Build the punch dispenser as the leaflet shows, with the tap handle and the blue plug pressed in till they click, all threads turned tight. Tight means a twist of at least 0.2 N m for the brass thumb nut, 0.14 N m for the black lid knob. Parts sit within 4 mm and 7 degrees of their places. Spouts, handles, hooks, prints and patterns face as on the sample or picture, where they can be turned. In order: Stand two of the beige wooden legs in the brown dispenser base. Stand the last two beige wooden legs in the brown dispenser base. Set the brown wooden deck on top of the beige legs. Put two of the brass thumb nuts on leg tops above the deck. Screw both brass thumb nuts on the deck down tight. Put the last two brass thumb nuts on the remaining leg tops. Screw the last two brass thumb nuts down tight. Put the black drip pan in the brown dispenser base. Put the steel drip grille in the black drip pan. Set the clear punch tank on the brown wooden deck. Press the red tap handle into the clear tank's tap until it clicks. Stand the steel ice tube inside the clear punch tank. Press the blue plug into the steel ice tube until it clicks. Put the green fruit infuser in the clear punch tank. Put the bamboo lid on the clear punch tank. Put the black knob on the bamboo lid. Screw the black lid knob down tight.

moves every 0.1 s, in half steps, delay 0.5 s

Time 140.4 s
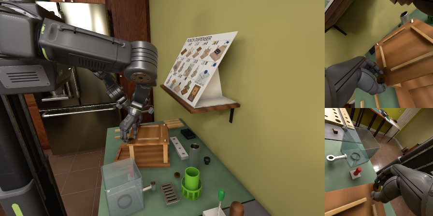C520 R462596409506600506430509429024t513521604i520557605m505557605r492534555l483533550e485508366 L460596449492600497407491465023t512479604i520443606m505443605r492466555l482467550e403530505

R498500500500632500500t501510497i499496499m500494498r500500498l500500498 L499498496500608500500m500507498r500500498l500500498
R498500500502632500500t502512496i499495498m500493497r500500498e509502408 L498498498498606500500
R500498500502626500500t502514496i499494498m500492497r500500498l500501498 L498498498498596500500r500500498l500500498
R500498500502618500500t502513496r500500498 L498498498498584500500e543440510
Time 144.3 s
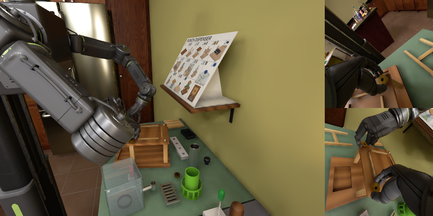C520 R462594409494600494568509573027t513520604i520559605m505560605r491536547l482535542e469539322 L459594449508600503593492537026t512480604i520441605m505441605r492466548l482466543e438505494

R502496498502374502500r500500502e561376597 L498498498498378498500
R506496499502380500500 L498498498498388498500r500500502e449488531
R506496499502380500500r500500501 L498498498498394500500r500500502e446506526
R500496500502374500500 L499498496498396500500
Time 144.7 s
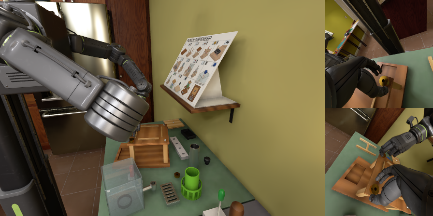C520 R461593409500600490507510599037t513514604i520564605m505564605r492534553l482533547e478526321 L459593449504600508551491586038t512486604i520436605m505436605r492466552l482468547e429504503

R496494499502368502500 L499496494498398500500
R494496499501366504500e491522578 L499496496498402498500
R496496497499366504500 L500498498498396498500
R496498497500364502500e488502595 L502498502501386496500
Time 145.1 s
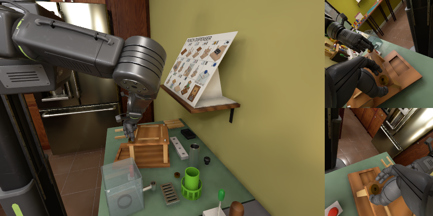C520 R461593409506600492439510578038t513514604i520564605m505565605r492534555l482533550e488507334 L459593450498599510484490598038t512486604i520436605m505435605r492466554l482468550e419502509

R498498498500364500500 L504498503501376496500
R499498496500366500500e482488594 L504498503503370496500
R501498496498396500500e485482577 L502498500501372496500e502566468
R501500496498438498500 L502498500501380496500
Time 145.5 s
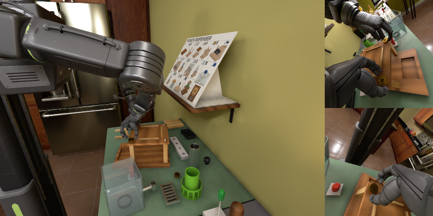C520 R462593409509600499402509516038t513514604i520564605m505565605r492534555l482533550e488508345 L459593449493599507433490574038t512486604i520435605m505435605r492466555l482467550e409507513

L500498498503410496500
L500498498502446498500
hold
hold
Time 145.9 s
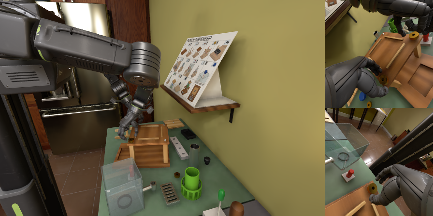C520 R461592409506600506418509443038t513514604i520564605m505565605r492534555l482533550e486508359 L459593449490599501401490514038t512486604i520435605m505435605r492466555l482467550e400519511

hold
R498498498500500500500
hold
hold
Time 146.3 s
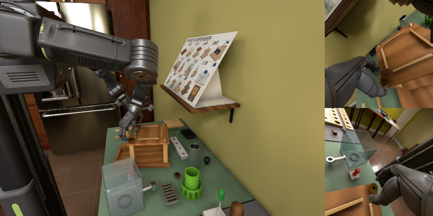C520 R461593409506600506430509429038t513514604i520564605m505565605r492534555l482533550e485506365 L460593449492600497406491467038t512486604i520435605m505435605r492466555l482467550e402528506

L499498496
hold
L499500496
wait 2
L498498498
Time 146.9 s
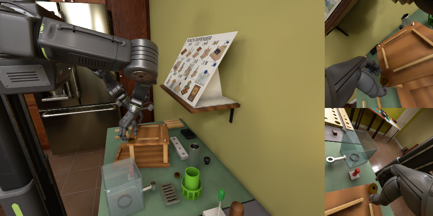C520 R461592409506600506430509429038t513514604i520564605m505565605r492534555l482533550e485506365 L460593449492600497407491465038t512486604i520435605m505435605r492466555l482467550e402528505

hold
R498504498t500504500i500496500m500496500 L498502498t500496500i500504500m500504500
R499518496t500509500i500491500m500490500 L497516495t500491500i500510500m500509500
R499528494t500512500i500489500m500488500 L497526495t500488500i500512500m500512500
Rt500502500i500499500m500499500 L497520495t501498500i499502500m500501500
Rt501506498i499498499m500498498r500500499l500500499 Lt501492499i499504499m500503499r500500499l500500499
R499502496t501508498r500500498l500500498 L498502498500502500500t502485495i499506497m500505497r500500497l500500498
R498498498500514500500t501511498i499495499m500495499 L498498498500508500500t502482494i499509497m500508497
